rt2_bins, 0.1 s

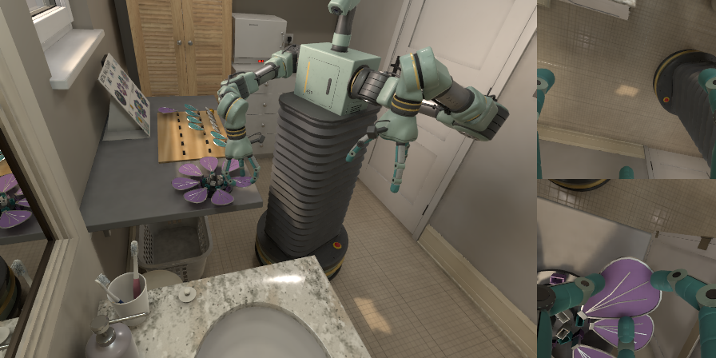R 540 114 84, -7 17 -98, 55 83 10, 52, tips 0 -32 146, 31 17 146, -30 17 146. L 373 477 275, 0 0 -100, 40 -91 0, 142, tips 0 82 147, 71 -41 147, -71 -41 147. Base. Camera 1003 750 645, -55 -60 -58, -78 62 9

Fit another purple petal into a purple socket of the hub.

0 128 128 128 128 128 128 188 128 128 128 128 128 128 128 128 128 128 128 128 128 128 128 0 128 128 128 128 128 128 128 128 128 128 128 128
